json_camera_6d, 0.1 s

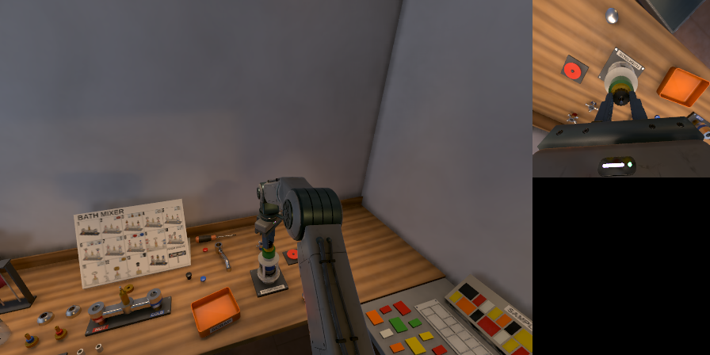R 9 248 901, -1 89 45, -56 37 -74, 28. Base. Camera 839, 0 -89 -45
{"arm": {"position": [0.009, 0.248, 0.901], "rotation": [0.828, 0.259, -0.497, -0.561, 0.373, -0.739], "gripper": 0.028}, "base": [0.000, 0.000, 0.000]}

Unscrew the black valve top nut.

{"arm": {"position": [0.011, 0.247, 0.900], "rotation": [0.991, 0.060, -0.118, -0.132, 0.457, -0.880], "gripper": 0.018}, "base": [0.000, 0.000, 0.000]}
